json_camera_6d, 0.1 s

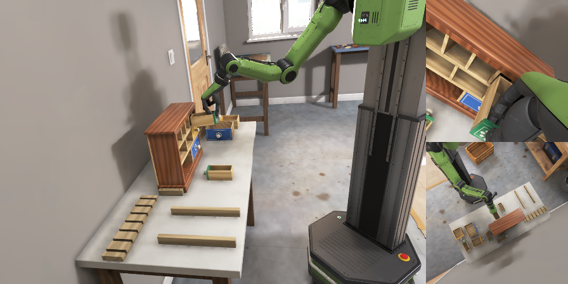R 3 -123 1231, 20 88 42, -95 8 29, 2, tips 15 35 125, 24 52 125, 8 53 125, -10 41 58. Base. Camera 663, -11 -90 -42
{"arm": {"position": [0.003, -0.123, 1.231], "rotation": [-0.223, 0.463, -0.858, -0.954, 0.079, 0.290], "gripper": 0.002, "thumb": [0.015, 0.035, 0.125], "index": [0.024, 0.052, 0.125], "middle": [0.008, 0.053, 0.125], "ring": [-0.010, 0.041, 0.058]}, "base": [0.000, 0.000, 0.000]}

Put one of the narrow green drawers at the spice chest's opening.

{"arm": {"position": [0.000, -0.121, 1.232], "rotation": [-0.223, 0.463, -0.858, -0.954, 0.079, 0.290], "gripper": 0.000, "thumb": [0.019, 0.061, 0.115], "index": [0.021, 0.042, 0.121], "middle": [0.005, 0.041, 0.119], "ring": [-0.010, 0.041, 0.058]}, "base": [0.000, 0.000, 0.000]}
